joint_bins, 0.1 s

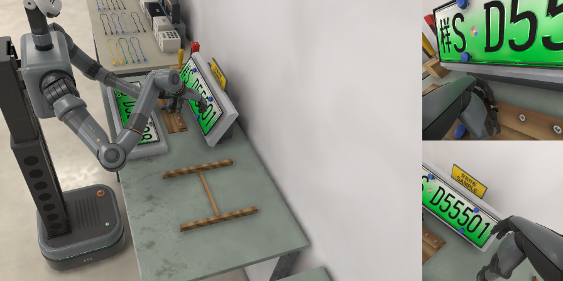R joints 25 56 -11 126 50 -90 44, 560 -250 266, 1 9 -100, 100 1 1, 80, tips 17 -2 124, 28 95 125, 6 95 125, -17 95 121. L joints 27 22 -51 95 0 -78 106, 597 37 15, 17 -34 -92, -79 -61 8, 9, tips 17 -29 107, 26 -64 109, 6 -44 75, -13 -40 67. Torso joints 721. Base. Camera 129 -1348 1209, 33 65 -69, 92 -37 9

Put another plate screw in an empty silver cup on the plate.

128 128 128 128 128 128 128 212 128 128 128 128 128 128 128 128 128 128 128 128 127 128 128 128 128 129 128 23 128 128 128 128 128 128 128 128 128 128 128 128 128 128 128 128
